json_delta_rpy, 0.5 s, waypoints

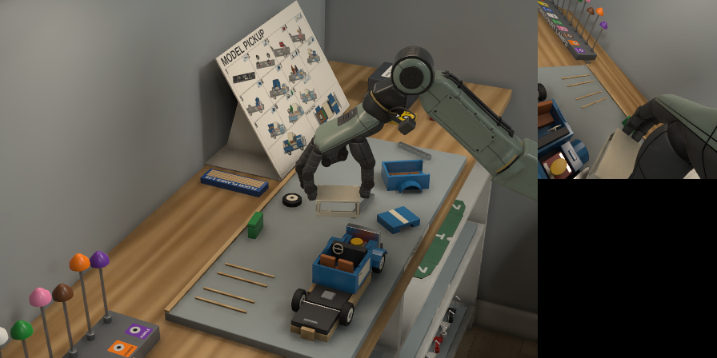R 509 205 138, 1 -2 -100, 85 52 0, 75, tips 20 8 149, 31 102 150, 8 102 150, -13 52 67. Camera -189 1365 937, 51 -70 -50, -81 -59 -2

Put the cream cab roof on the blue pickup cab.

{"arm": {"position": {"x": -60.7, "y": 89.9, "z": 11.5}, "rotation": {"roll": 0.4, "pitch": 0.5, "yaw": -16.0}, "grip": 0.53, "thumb": {"thumb_x": 0.9, "thumb_y": 13.7, "thumb_z": -0.1}, "index": {"index_x": -1.1, "index_y": -7.5, "index_z": -0.1}, "middle": {"middle_x": -0.2, "middle_y": -6.4, "middle_z": -0.6}, "ring": {"ring_x": 0.0, "ring_y": 0.0, "ring_z": -0.1}}}
